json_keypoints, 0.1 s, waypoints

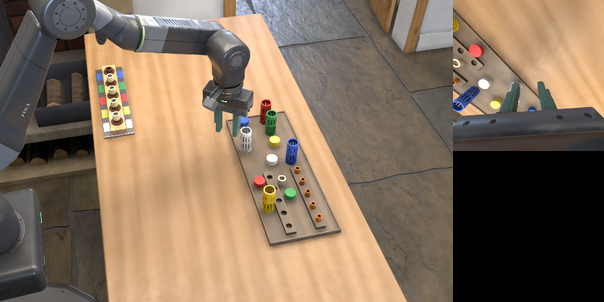R 654 80 96, -1 0 -100, -78 62 0, 33. Base. Camera 359 -895 1040, 20 68 -71, 96 -28 0
{"arm": {"points": [654.3, 79.5, 215.9, 674.3, 63.1, 95.8, 633.1, 96.1, 96.1]}, "base": [0.0, 0.0, 0.000]}

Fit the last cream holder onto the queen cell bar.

{"arm": {"points": [684.8, 36.2, 209.2, 705.2, 19.6, 89.2, 664.6, 53.5, 89.2]}, "base": [0.0, -0.1, 0.000]}
